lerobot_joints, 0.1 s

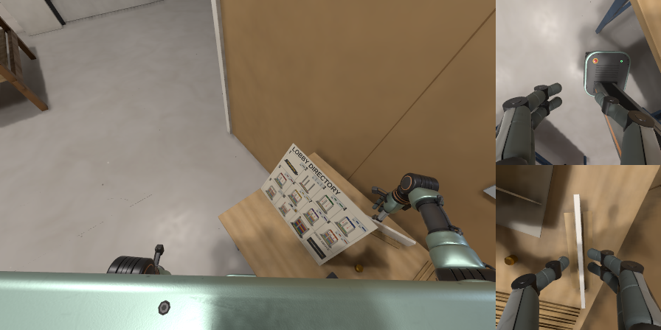R joints 6 37 66 38 -78 20, 415 -522 124, -1 1 -100, 83 -56 -1, 27, tips 0 -23 146, 12 21 147, -12 21 146. L joints -52 4 139 1 -87 91, 152 252 200, 0 3 -100, -4 -100 -3, 49, tips 0 34 146, 12 -32 146, -12 -32 146. Torso joints 883. Base. Camera 122 0 902, 55 1 -83, 2 -100 0
{"right_j1.pos": 6.2, "right_j2.pos": 37.0, "right_j3.pos": 66.4, "right_j4.pos": 38.3, "right_j5.pos": -77.7, "right_j6.pos": 19.5, "right_grip.pos": 21, "right_thumb_x.pos": 0.0, "right_thumb_y.pos": -22.5, "right_thumb_z.pos": 145.7, "right_index_x.pos": 11.5, "right_index_y.pos": 21.2, "right_index_z.pos": 146.5, "right_middle_x.pos": -11.5, "right_middle_y.pos": 21.3, "right_middle_z.pos": 146.3, "left_j1.pos": -51.5, "left_j2.pos": 4.1, "left_j3.pos": 138.8, "left_j4.pos": 0.7, "left_j5.pos": -87.3, "left_j6.pos": 90.8, "left_grip.pos": 39, "left_thumb_x.pos": 0.0, "left_thumb_y.pos": 33.6, "left_thumb_z.pos": 145.6, "left_index_x.pos": 11.5, "left_index_y.pos": -32.5, "left_index_z.pos": 146.5, "left_middle_x.pos": -11.5, "left_middle_y.pos": -32.5, "left_middle_z.pos": 146.5, "t1.pos": 882.7, "forward.pos": 0.0, "left.pos": 0.0, "turn_left.pos": 0.0}

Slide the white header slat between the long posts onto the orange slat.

{"right_j1.pos": 7.5, "right_j2.pos": 35.7, "right_j3.pos": 62.6, "right_j4.pos": 36.7, "right_j5.pos": -75.2, "right_j6.pos": 17.8, "right_grip.pos": 21, "right_thumb_x.pos": 0.0, "right_thumb_y.pos": -22.6, "right_thumb_z.pos": 145.6, "right_index_x.pos": 11.5, "right_index_y.pos": 21.3, "right_index_z.pos": 146.5, "right_middle_x.pos": -11.5, "right_middle_y.pos": 20.8, "right_middle_z.pos": 146.3, "left_j1.pos": -51.6, "left_j2.pos": 4.1, "left_j3.pos": 138.8, "left_j4.pos": 0.8, "left_j5.pos": -87.3, "left_j6.pos": 90.9, "left_grip.pos": 39, "left_thumb_x.pos": 0.0, "left_thumb_y.pos": 33.8, "left_thumb_z.pos": 145.6, "left_index_x.pos": 11.5, "left_index_y.pos": -32.8, "left_index_z.pos": 146.5, "left_middle_x.pos": -11.5, "left_middle_y.pos": -32.8, "left_middle_z.pos": 146.5, "t1.pos": 882.7, "forward.pos": 0.1, "left.pos": 0.0, "turn_left.pos": 0.0}
